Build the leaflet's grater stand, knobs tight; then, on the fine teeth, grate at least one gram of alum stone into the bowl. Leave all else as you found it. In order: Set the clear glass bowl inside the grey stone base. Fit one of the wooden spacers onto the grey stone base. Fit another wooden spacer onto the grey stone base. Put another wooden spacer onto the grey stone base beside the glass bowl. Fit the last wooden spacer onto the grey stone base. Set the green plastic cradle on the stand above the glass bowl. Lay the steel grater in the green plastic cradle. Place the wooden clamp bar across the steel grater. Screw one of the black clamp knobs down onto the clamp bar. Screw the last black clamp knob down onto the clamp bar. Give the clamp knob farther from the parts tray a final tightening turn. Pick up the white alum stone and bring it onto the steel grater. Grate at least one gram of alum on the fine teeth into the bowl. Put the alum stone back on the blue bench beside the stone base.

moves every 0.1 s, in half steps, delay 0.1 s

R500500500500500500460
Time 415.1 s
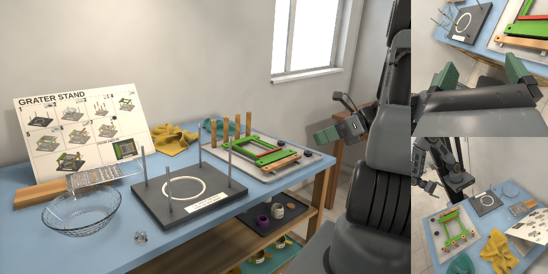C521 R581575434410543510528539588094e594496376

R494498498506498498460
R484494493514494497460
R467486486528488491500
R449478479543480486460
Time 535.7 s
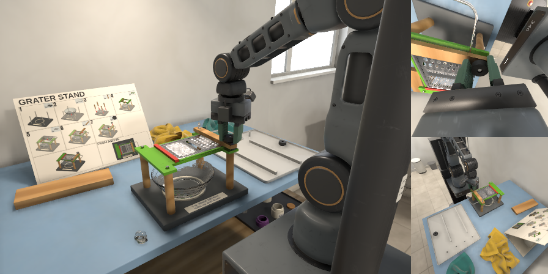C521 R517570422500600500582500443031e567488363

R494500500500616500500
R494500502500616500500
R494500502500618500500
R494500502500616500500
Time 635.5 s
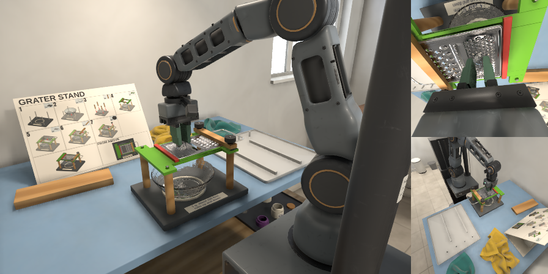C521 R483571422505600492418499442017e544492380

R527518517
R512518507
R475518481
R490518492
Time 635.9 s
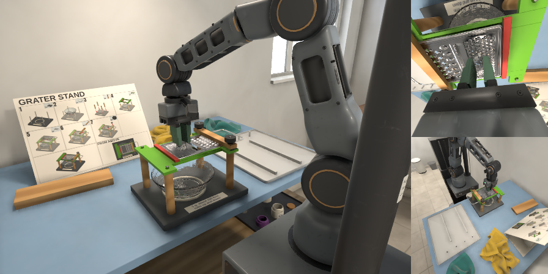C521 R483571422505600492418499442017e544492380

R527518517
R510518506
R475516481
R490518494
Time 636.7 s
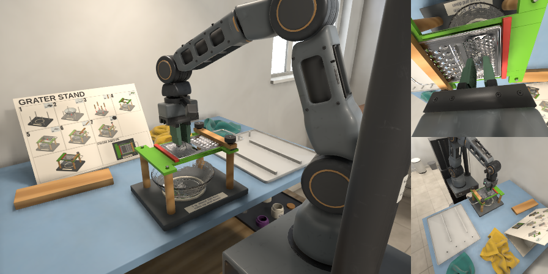C521 R483571422505600492418499442017e544492380

R527518517
R512518507
R475518481
R490516492
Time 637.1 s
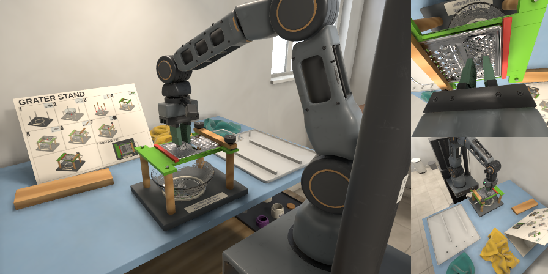C521 R483571422505600492418499442017e544492380

R527518517
R512518507
R475516481
R490516492
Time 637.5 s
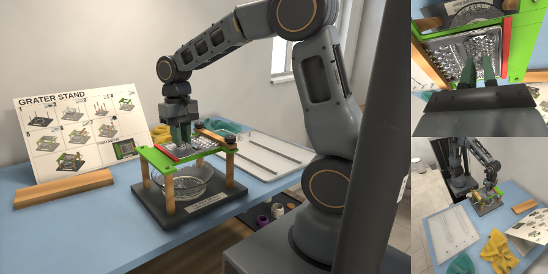C521 R483571422505600492418499442017e544492380

R527518517
R512518507
R475518481
R490518492
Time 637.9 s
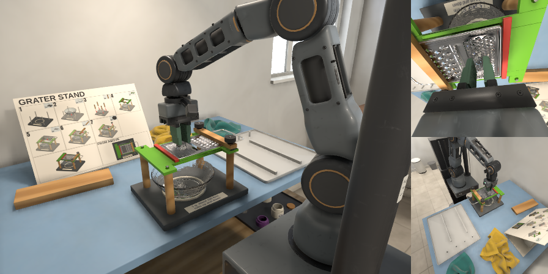C521 R483571422505600492418499442017e544492380

R527518517
R512518507
R475516481
R490516492
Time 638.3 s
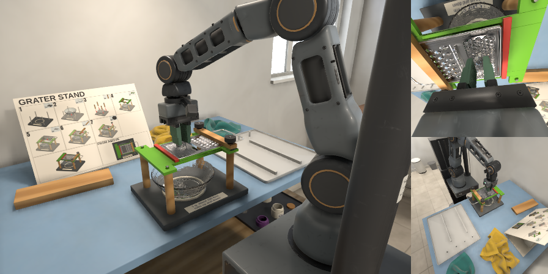C521 R483571422505600492418499442017e544492380

R527518519
R512518509
R475518481
R490518492
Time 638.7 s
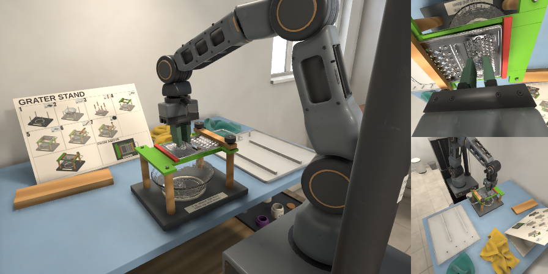C521 R483570422505600492418499442017e544492380

R527518517
R512518507
R469518476
R461516470
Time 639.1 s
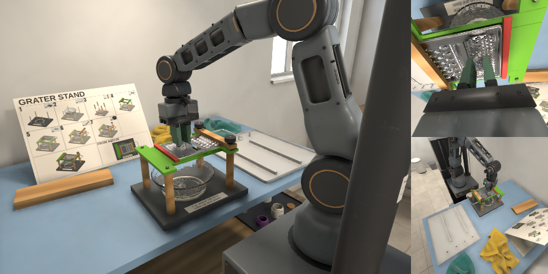C521 R483571422505600492418499442017e544492380

R481518485
hold
R496518496
hold
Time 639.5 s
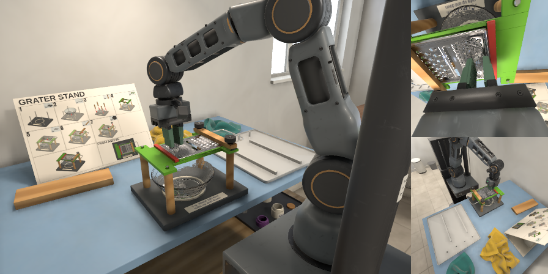C521 R478571419506600492418500442016e542492380

hold
R527516517
R546516532496498500500
R517516511496500498500
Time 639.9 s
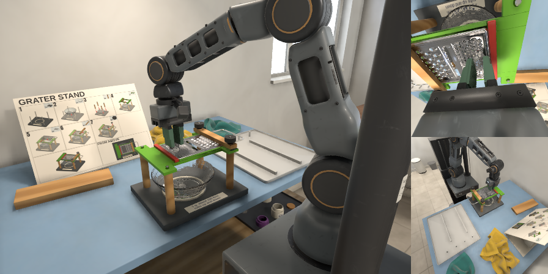C521 R478571419506600492418500442017e543492380

R473516481
R490516492
R529518518
R512518507
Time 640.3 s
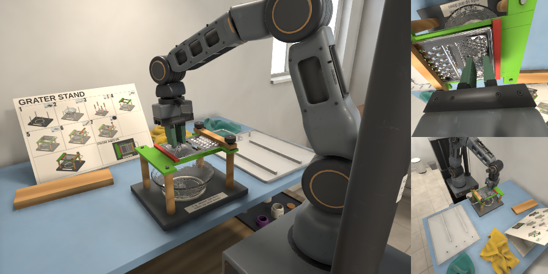C521 R480570420506599491418500442017e543492381

R475518481
R490518492
R527518517
R512516507
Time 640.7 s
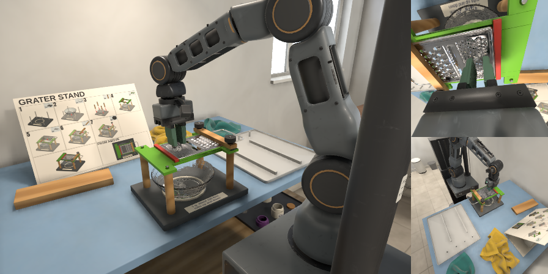C521 R480571420506599491418500442017e543492381

R475516481
R490516492
R527518517
R512518507
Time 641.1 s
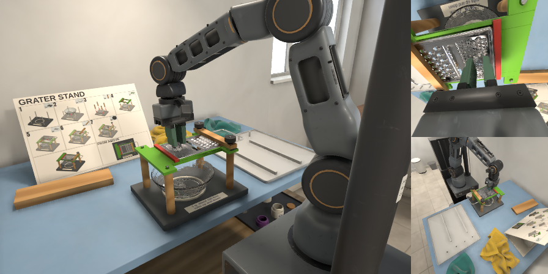C521 R480570420506599491418500442016e543492381

R475516481
R490516492
R527518519
R512518507
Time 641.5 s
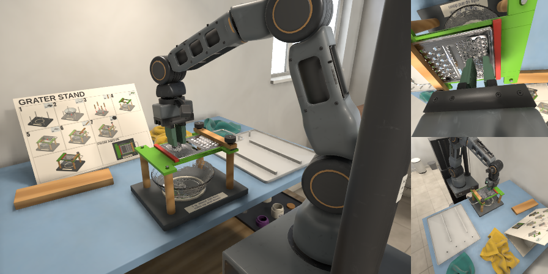C521 R480571420506599491418500442017e543492381

R475518481
R490516492
R527518517
R512516507
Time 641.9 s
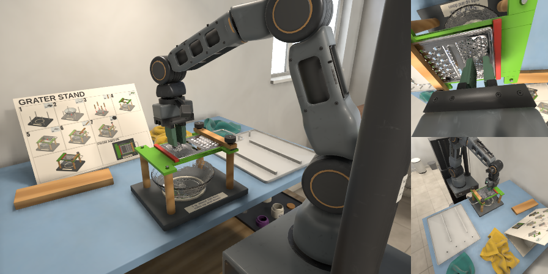C521 R480571420506599491418500442017e543492381

R475516481
R490516492
R529518518
R512516507
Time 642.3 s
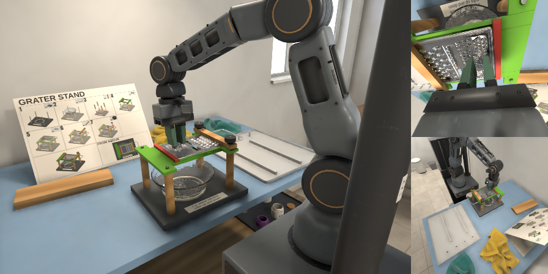C521 R480571420506599491418500442017e543492381

R473516481
R490516492
R529518518
R512516507
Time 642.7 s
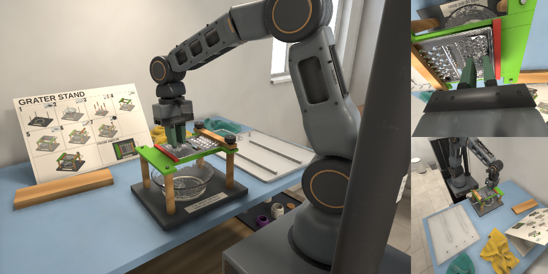C521 R480571420506599491418500442017e543492381

R475516481
R490516492
R529518518
R512516507
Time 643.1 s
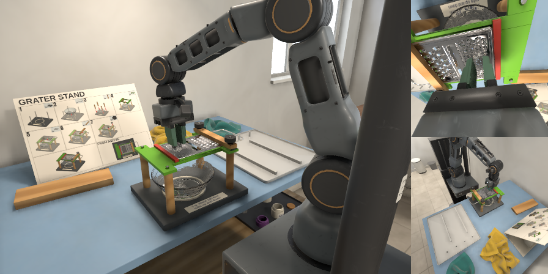C521 R480571420506599491418500442017e543492381

R475516481
R490516494
R527518519
R512516507
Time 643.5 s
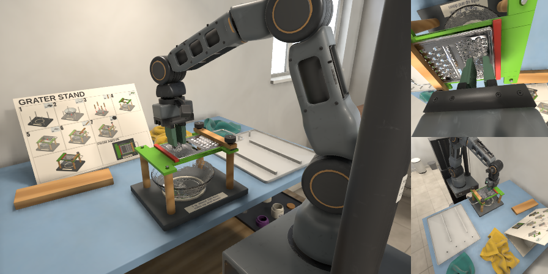C521 R480571420506599491418500442017e543492381

R475516481
R490516492
R527518517
R512516507
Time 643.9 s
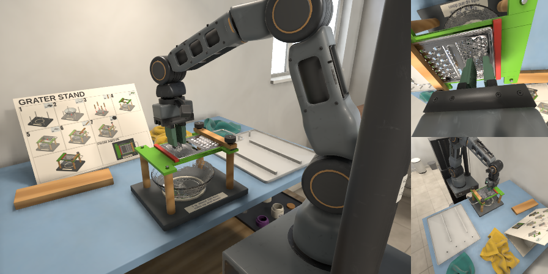C521 R480571420506599491418500442017e543492381

R475516481
R490516492
R527518517
R512516507
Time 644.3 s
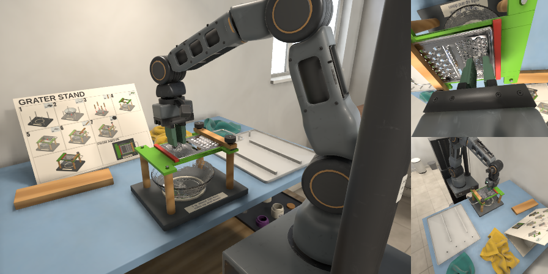C521 R480571420506599491418500442017e543492381

R475518483
R490516492
R529518518
R512516507
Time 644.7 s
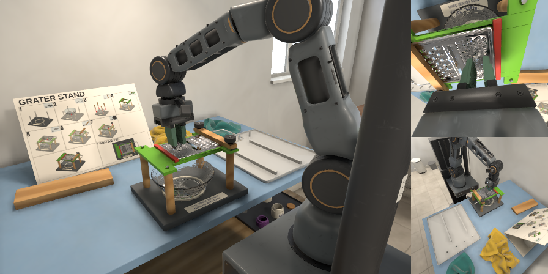C521 R480571420506599491418500442017e543492381

R475516481
R490516492
R527518517
R512516507
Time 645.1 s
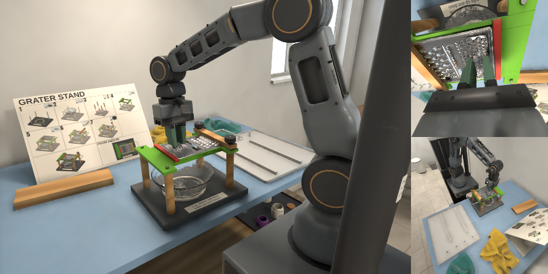C521 R480571420506599491418500442017e543492381

R475516481
R490516494
R527518517
R512516507
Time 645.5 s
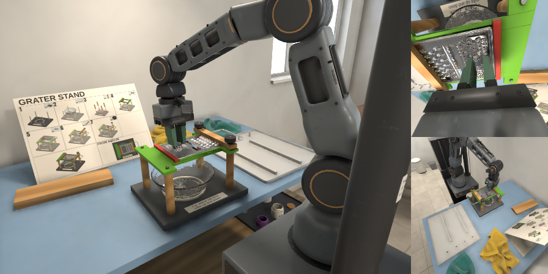C521 R480571420506599491418500442017e543492381

R475516481
R490516492
R527518517
R512516507
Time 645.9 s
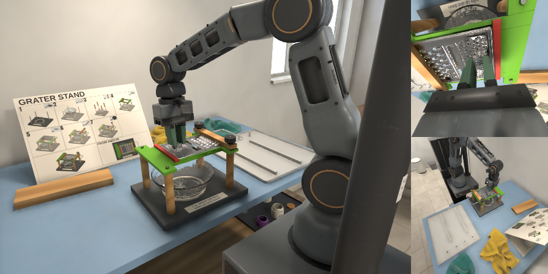C521 R480571420506599491418500442017e543492381

R471516479
R461516472
R481518485
hold
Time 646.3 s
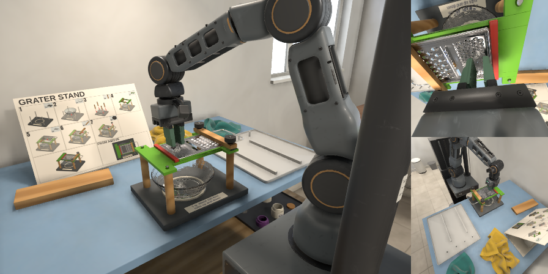C521 R478570419507599491418500442016e542492381

R496516496
hold
hold
R527516517500500502500
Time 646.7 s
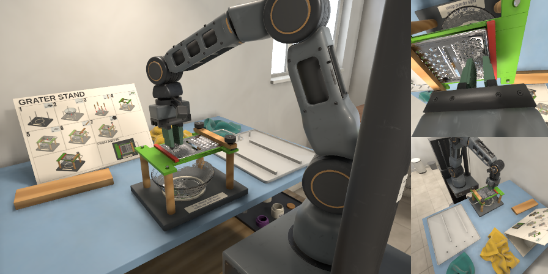C521 R478571419507599491418501442016e542493381

R546516532
R517516511500500500500
R475516481500500500500
R490516492
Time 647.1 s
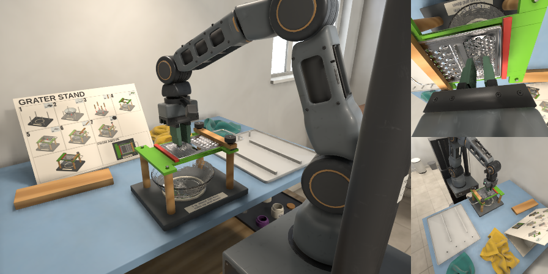C521 R483571422505600492418500442017e544492380

R527516519
R512516507
R475516481
R490516492
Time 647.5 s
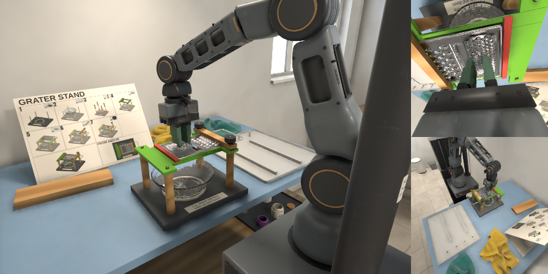C521 R483571422505600492418499442017e545492380

R527516517
R512516507
R475516481
R490516492
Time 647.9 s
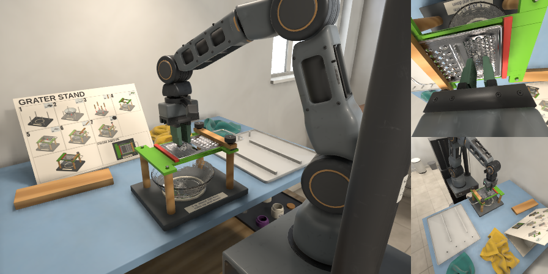C521 R483571422505600492418499442017e545492380

R527516517
R512516507
R475516481
R490516492
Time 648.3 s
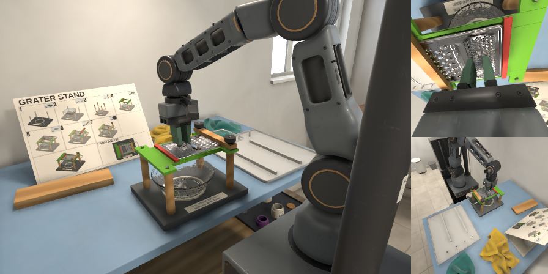C521 R483571422505600492418499442017e545492380

R527516517
R512516507
R475516481
R490516492
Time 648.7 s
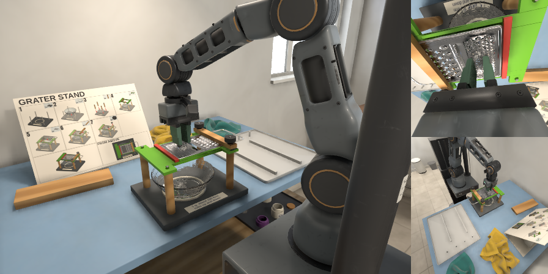C521 R483571422505600492418499442017e545492380

R527518517
R512516507
R475516481
R490516492
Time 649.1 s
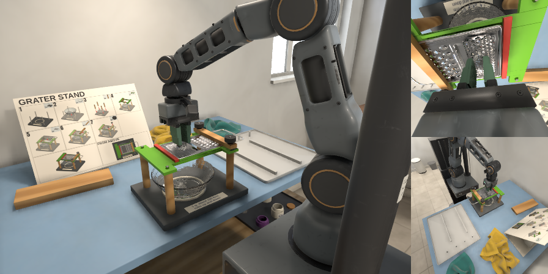C521 R483571422505600492418499442017e545492380

R527518519
R512516507
R475516481
R490516492
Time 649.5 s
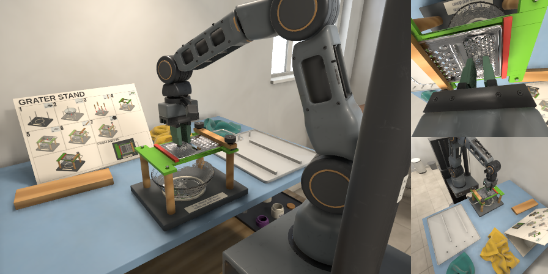C521 R483571422505600492418499442017e545492380

R529518518
R512516507
R475516481
R490516492
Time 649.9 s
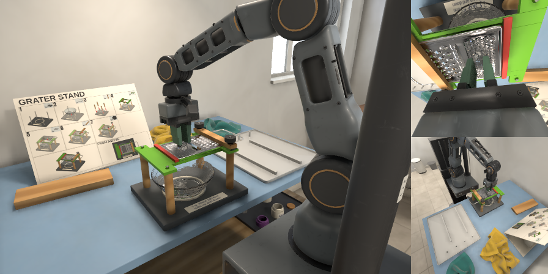C521 R483571422505600492418499442017e545492380

R527516517
R512516507
R475516481
R490516494
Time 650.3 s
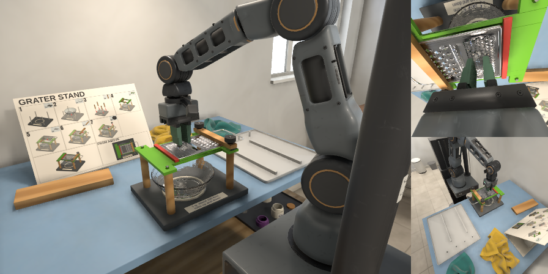C521 R483571422505600492418499442017e545492380

R527518519
R510516506
R475516479
R490516492
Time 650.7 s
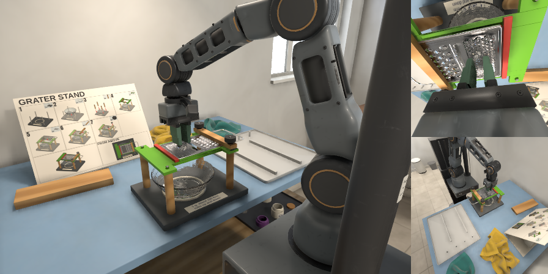C521 R483571422505600492418499442017e544492380

R527516517
R512516507
R475516481
R490516492
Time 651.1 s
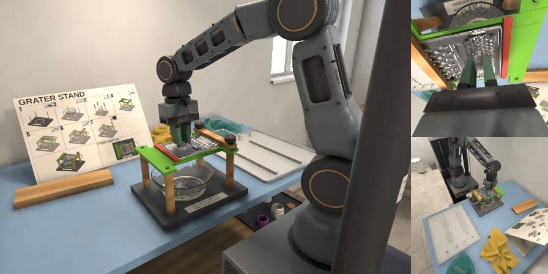C521 R483571422505600492418499442017e545492380

R527516519
R512516507
R475516481
R490516492
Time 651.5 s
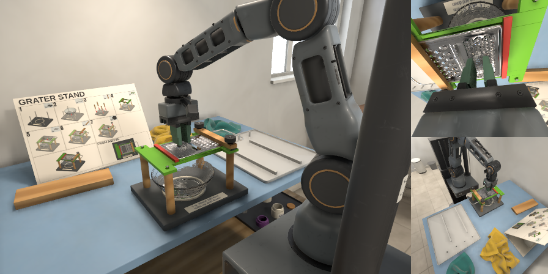C521 R483571422504600492418499442017e545492380

R527518517
R512516507
R475516481
R490516492
